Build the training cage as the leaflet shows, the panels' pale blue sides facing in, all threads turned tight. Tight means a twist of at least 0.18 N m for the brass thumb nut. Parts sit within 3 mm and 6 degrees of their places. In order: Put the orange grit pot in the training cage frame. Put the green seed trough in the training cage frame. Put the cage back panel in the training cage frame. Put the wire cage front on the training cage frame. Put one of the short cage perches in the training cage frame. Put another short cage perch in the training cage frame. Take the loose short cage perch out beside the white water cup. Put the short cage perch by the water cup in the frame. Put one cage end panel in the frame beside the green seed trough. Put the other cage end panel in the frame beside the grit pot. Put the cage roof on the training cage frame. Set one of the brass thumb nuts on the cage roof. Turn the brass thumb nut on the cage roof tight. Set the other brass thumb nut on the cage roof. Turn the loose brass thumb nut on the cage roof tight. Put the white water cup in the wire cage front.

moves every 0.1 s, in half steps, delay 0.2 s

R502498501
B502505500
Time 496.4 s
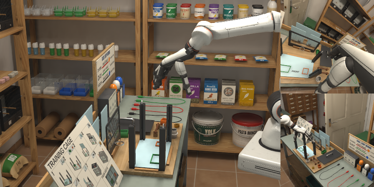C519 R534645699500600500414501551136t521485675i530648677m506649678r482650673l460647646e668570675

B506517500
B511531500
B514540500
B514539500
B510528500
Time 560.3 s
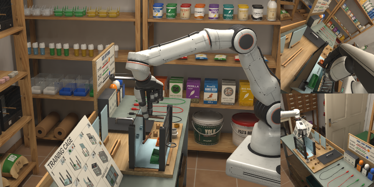C519 R506661662512599497517501599003t522554675i534579677m510578677r485561579l469560572e597579654

R500504500
R500506500500496496500
R502506501
R504508501
R504506501
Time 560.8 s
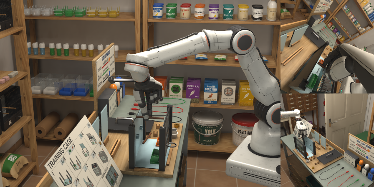C519 R506662662516599498514500599003t522554675i534579677m510578677r485561579l469560572e595580654

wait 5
R504498501
hold
hold
R504522501
R504546501
R502562501
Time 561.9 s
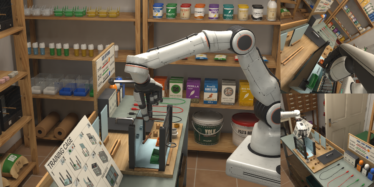C519 R506664662516599498514500599003t522554675i534579677m510578677r485561579l469560572e595580654

R502560501
R502550501
R504534501
R504522501
R502518501
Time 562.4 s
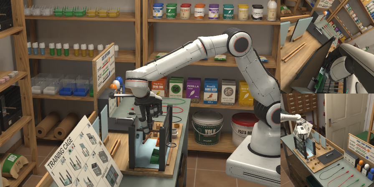C519 R506679662516599498514500599003t522554675i534579677m510578677r485561579l469560572e592582653

R502516501
R502514501
hold
R504500501
hold
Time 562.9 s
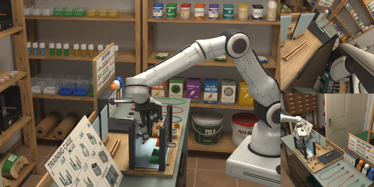C519 R506684662516599498515500599003t522554675i534579677m510578677r485561579l469560572e590583653

hold
R502498501t502527489i497488495m498486493
Rt501509497i499496499m499495498
Rt500499500i500501500m500501500
Rt500499500i500501500
Rt500499500i500502500m500502500
Rt500499500i500502500m500502500
Rt500495500i500506500m500507500r500499502l500499502
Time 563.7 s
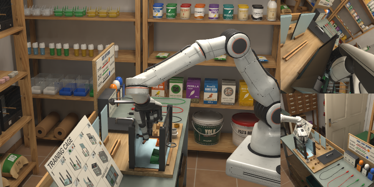C519 R506684662516599498514500599007t522552676i534581677m510580678r485561579l469560572e590583653

Rt500493500i500506500m500507500r500500505l500500504
Rr500499506l501498505
R504486501r501495506l502497508
R504460501t500500501m499500500r501496506l501497505
R501434507500496500500r500499506l501498504
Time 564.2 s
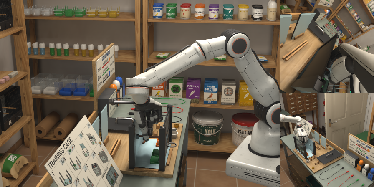C519 R506684662516599498514500599021t522545676i534587677m510588678r485561584l469559576e590583653

R503416519499488502500r500501505l500500503
R507410537500476504500r500500503
R511416558501460507500r500500502l501500502
R513432574501450507500
R514448583499444508500
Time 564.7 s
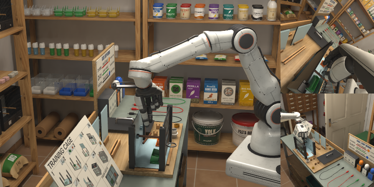C519 R506667667514599499505500600021t522545677i534588677m509588678r486557593l469556584e599578656

R514460589498440510500
R513466591498440510500
R514470589498442510500
R512474582496446511500
R512478578496448511500
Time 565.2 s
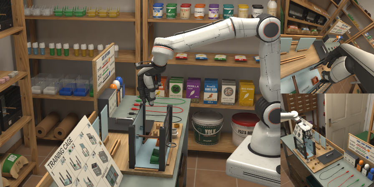C519 R509653690507600502452501588021t522545677i534588677m509588678r486557594l470556585e626570664

R510484571496456509500
R508492561497462507500
R506498556498466506500
R506512554498468506500
R505534552496470505500
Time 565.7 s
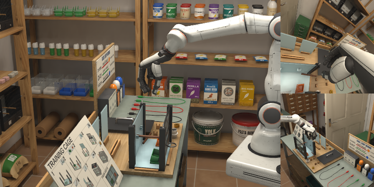C519 R511649709500600499418500557021t522545677i534588677m509588678r486557594l470556585e638569664

R506554550494472504500
R504574534496480505500
R501592513499490504500
R500604496
R497604486
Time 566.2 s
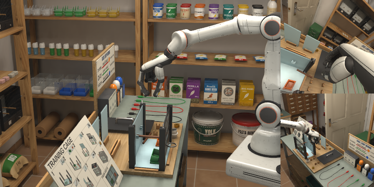C519 R511659721497600495406499533021t522545677i534588677m509588678r486557594l470556585e632569667

R497604481
R495600481
R497586486
R499568487
R500550489
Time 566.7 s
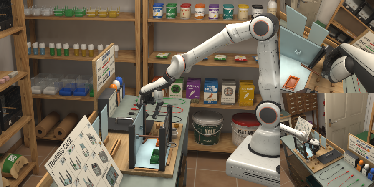C519 R510687719497600495405499532021t522545677i534588677m509588678r486557594l470556585e622571673

R501540492
R501524496
hold
hold
hold
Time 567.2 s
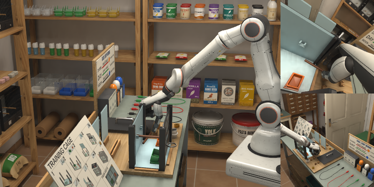C519 R509701717497600495405498532021t522545677i534588677m509588678r486557594l470556585e616572676

hold
hold
R501498498
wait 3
R500510496
R499520491
